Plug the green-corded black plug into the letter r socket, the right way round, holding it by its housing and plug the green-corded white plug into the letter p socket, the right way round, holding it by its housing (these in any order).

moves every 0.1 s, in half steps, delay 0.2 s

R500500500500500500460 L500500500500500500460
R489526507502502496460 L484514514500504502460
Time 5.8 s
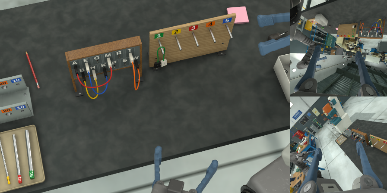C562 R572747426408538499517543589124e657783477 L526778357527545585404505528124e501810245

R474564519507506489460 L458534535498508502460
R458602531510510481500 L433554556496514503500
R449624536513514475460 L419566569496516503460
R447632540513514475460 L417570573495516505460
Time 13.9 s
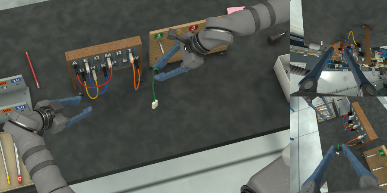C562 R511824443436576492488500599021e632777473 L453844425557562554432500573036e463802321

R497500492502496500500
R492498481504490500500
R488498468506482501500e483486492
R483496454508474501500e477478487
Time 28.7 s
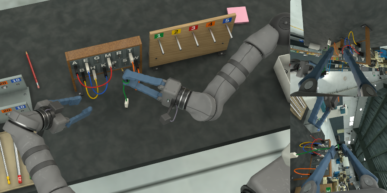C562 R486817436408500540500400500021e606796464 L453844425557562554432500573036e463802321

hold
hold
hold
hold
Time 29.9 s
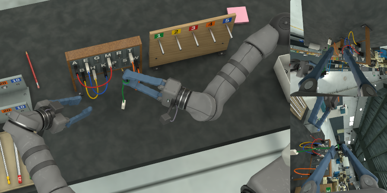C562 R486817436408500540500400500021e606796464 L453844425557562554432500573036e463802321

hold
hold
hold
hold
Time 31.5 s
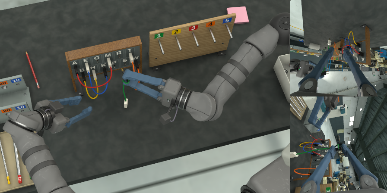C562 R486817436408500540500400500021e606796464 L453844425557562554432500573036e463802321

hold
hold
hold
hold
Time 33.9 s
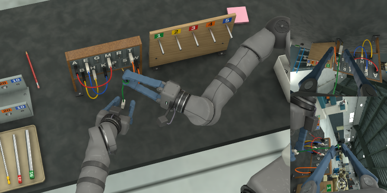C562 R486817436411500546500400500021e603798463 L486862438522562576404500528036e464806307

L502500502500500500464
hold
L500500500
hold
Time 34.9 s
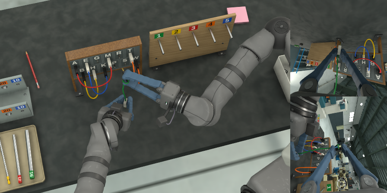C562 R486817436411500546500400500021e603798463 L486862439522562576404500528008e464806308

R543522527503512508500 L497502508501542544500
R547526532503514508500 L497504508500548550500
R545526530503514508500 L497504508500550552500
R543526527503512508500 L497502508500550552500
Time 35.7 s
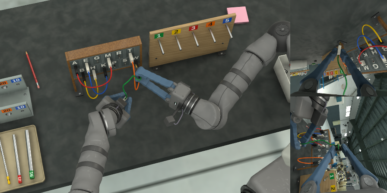C562 R497823443417493555506400497021e608809466 L485862441523571566433462563008e463803316

R514522518 L497502510500550552500
R510524515 L497502510500550552500e500472534
R506522517500502500500 L495502507500550552500
R504522517500502500500 L495502507500550552500
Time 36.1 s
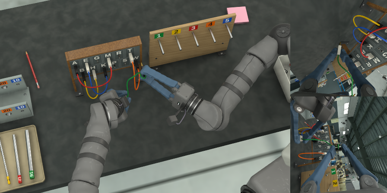C562 R500828447419491557508400496021e611813467 L485863442518578560470446579008e463801321

R504522517 L495502507500550552500
R504522515500502500500 L495502509500550552500
R504522515 L495502509500550554500
R504524515500502502500 L495502509500548554500
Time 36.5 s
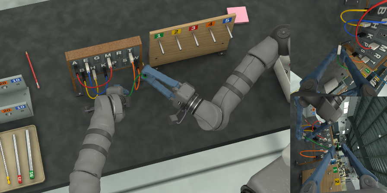C562 R501831449419491558508400496021e612814467 L484863443513581557503443582008e464797326

R504524515 L495502509500548552500
R504524515 L495502509500550552500
R504522515502502500500 L495502509502550553500
R504522515 L495502509502550553500
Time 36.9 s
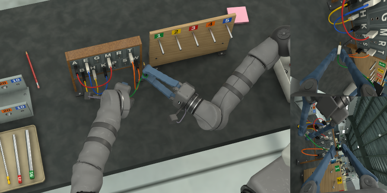C562 R502834451420490559509400496021e613816467 L483864445504584555540449576008e464793329

R504522515 L494502513502550553500
R504522515 L492502519500550552500
R504522515500502502500 L490502529500550552500e510474537
R504522515 L487504539500548552500
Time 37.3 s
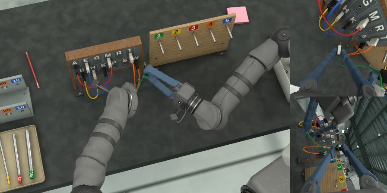C562 R502838454420490559509401495021e614818467 L482864447495583556572464560008e465791332

R504522515 L484506548500546550500
R504522517 L483506554501544546500
R504522517 L486506551500534536500
R504522515 L489504541
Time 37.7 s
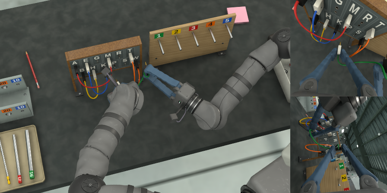C562 R503841456421489560510401495021e614820467 L480865453487581558592487538008e467787340

R505516511500502500500 L493500527501510512500
hold
hold
hold
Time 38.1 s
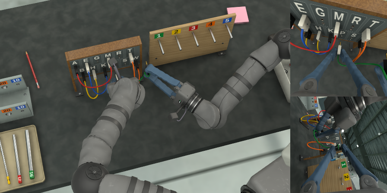C562 R503844458421489560510401495021e615821468 L478866459484579559596500527008e468787344

hold
L500502502
L499502506500498502500
L497502512502498504500
L496500514
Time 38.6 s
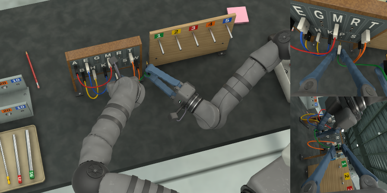C562 R504844458421489561510401495021e615821468 L478866460484579560596500526008e468787345

L496500514502498504500
L496500514502498504500
L496500514502496504500
L496500514
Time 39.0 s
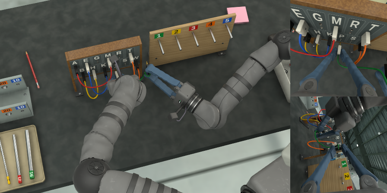C562 R504844458421489561510401495021e615821467 L478866462481578560596502527008e469787347

L496500516500498502500
L496500516500500502500
L496500516
L494498515
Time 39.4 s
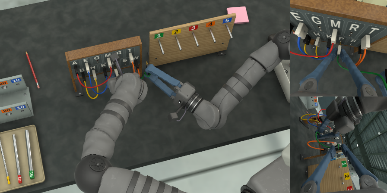C562 R504844458421489561510401495021e615821467 L477866464479577560596504529008e469787349

L494498519
R498502502 L493498523
L491496525
R498502502 L490496529
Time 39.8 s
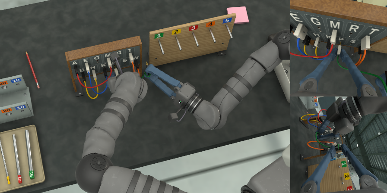C562 R504844458421489561510401495021e615821468 L477866464479578559596504529008e470787350

L490494531504502502500
L490494533506502503500
L490492533
L490492531
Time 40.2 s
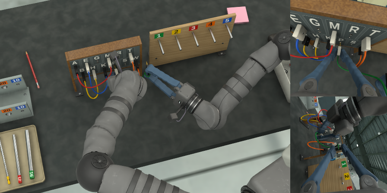C562 R504844458421489561510401495021e615821467 L477866465480578559596504528009e470787351

L490492531
L490492531
L490492531
L490490531
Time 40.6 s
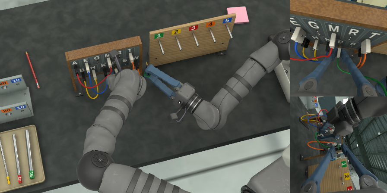C562 R503844458421489561510401495021e615821467 L477866467480578559596504528009e470787352

L490490529506500503500
hold
L493492523
hold
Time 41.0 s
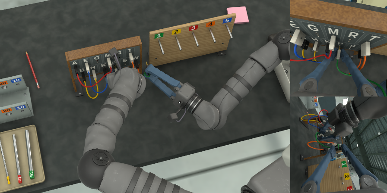C562 R503844458421489561510401495021e615821467 L476866468479578560596504528009e471787353

hold
L493492521504502502500
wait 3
L495492522
hold
L497492524
hold
L495492524
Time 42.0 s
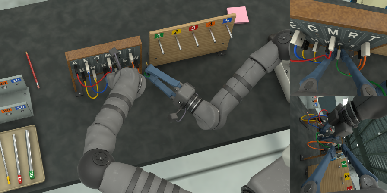C562 R503844458421489561510401495021e615821467 L476866468479577560596504528008e471787353

hold
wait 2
L495492522
hold
hold
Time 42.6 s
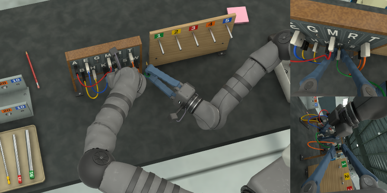C562 R503844458421489561510401495021e615821467 L476866468479578560596504528008e471787353

L498494516
L499494510504500500500
L500496504
R502500502 L502498498502502498500
L502496496504504497500
L503498494505504493500
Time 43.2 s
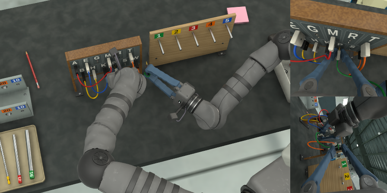C562 R504844458421489561510401495021e615821467 L476865468479577561596504528008e470787353

R500500500 L501498494505504495500
hold
L500500498502502498500
hold
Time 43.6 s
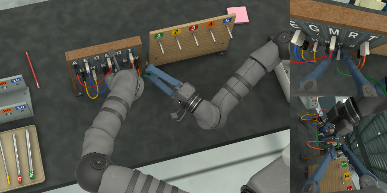C562 R504844458421489561510401495021e615821467 L476865468483576563597501526008e469788350

hold
R500500500
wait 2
L500502502
L498502504
L497502506
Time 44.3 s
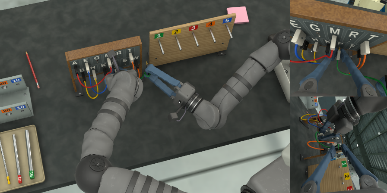C562 R504844458421489561510401495021e615821467 L476865468483576563597500526008e469789349

L497500508
L499500508
L499500508
L499500508
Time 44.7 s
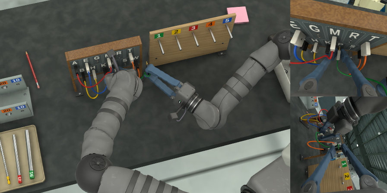C562 R504844458421489561510401495021e615821467 L476866469483576563597500526008e469789350

hold
hold
L500500504
hold
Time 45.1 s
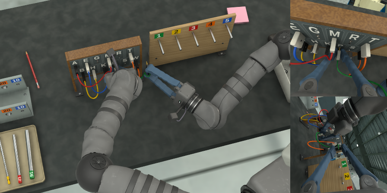C562 R504844458421489561510401495021e615821467 L476865469483576563597500526008e470789351

hold
L500500504500500500510
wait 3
L500500502500500500504
L502500502500502500495
hold
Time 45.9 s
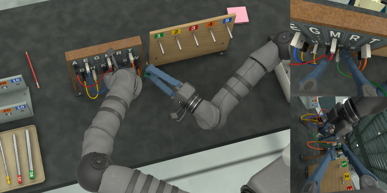C562 R504844458421489561510401495021e615821467 L476865469483576563597500526018e470789351

hold
hold
L502500502500500500497
hold
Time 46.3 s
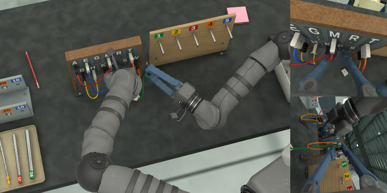C562 R504844458421489561510401495021e615821467 L476865469483576563597500525006e470789351

L500500500500500500505
hold
hold
R504488497 L504500482
R509476493e503484506 L510500463500498498500
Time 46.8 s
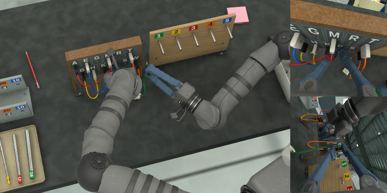C562 R504844458421489561510401495021e615821467 L476865470483576563597500525005e470789351

R513466491 L515500441499492492500
R513462490 L515498427498484484500
R513462490 L516496419498472470500
R514462488 L516494413495464459526
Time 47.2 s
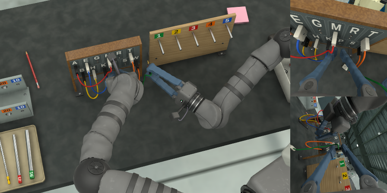C562 R505840457421489561510401495021e616819468 L478865462484576563596497529010e468789345

R512462487 L516494417494458451500
R509460489 L515494427494454447500
R507460489 L511494443494452445500
R505458489 L509494457494452445500
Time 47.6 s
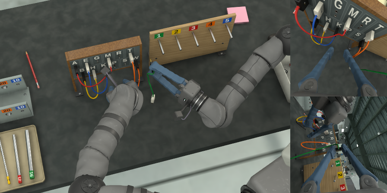C562 R507834455421489561510401495021e617816469 L480864450489581558584476548036e465790334

R504460486 L508494465494452445500
R502460486 L508494469494452447500
R500462486 L508492471494452447500
R498464486 L506494470494454445500
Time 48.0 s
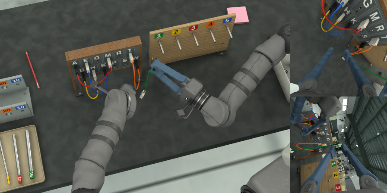C562 R508828453421489561510401495021e617814470 L481863443499584554559456568036e464792328

R496468485 L505494472494454445500
R492472485 L505494472494452445500e498512466
R490476485 L507492475494452447500
R488480486 L507492475494452445500
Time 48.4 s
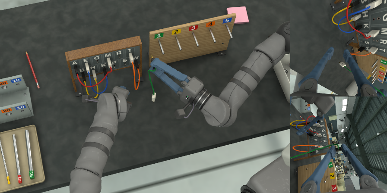C562 R507823451421489561510401495021e616813469 L482862439510584553525446581036e464795323

R486482486 L507490473496452445500
R482486486 L505490472496452445500
R482490484 L505490472496452447500
R480492483 L505492472494452447500
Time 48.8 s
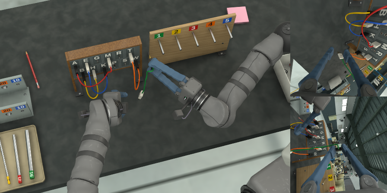C562 R505820449421489561510401495021e613812468 L484861435520581555487447584036e463797316

R480494483 L505492474494454447500
R480494485 L505492474494454445500
R480494485 L505492474496452445500
R480494485 L505490474496452445500
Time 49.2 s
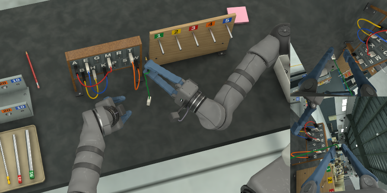C562 R502819446421489561510401495021e610812466 L484859430528576559452458577036e464800309

R478494483 L505490472496452445500
R480494485 L503490472496452445500
R478494485 L505490474496452445500
R480494485e479490487 L505492474496454449500
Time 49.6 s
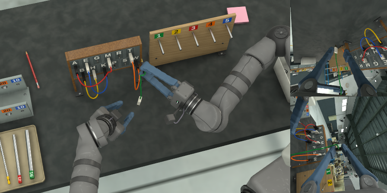C562 R499818444421489561510401495021e606812464 L485858426533568565424478561036e465802301

R485494490 L502494482496468463500
L501496490499482478500
hold
hold
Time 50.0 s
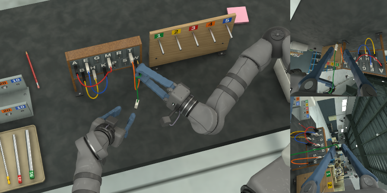C562 R496817442421489561510401495021e604811463 L486857423534562571410498545036e467804295

R500500500
hold
hold
hold
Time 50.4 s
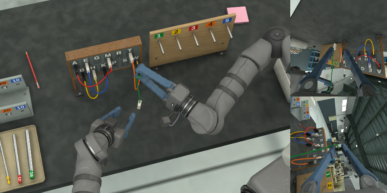C562 R496817442421489561510401495021e604811463 L486857423534561571410500544036e467804294

hold
hold
hold
hold
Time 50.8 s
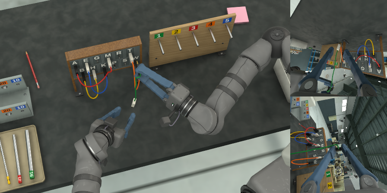C562 R496817442421489561510401495021e604811463 L486857423534561571410500544036e467804294

hold
hold
hold
hold
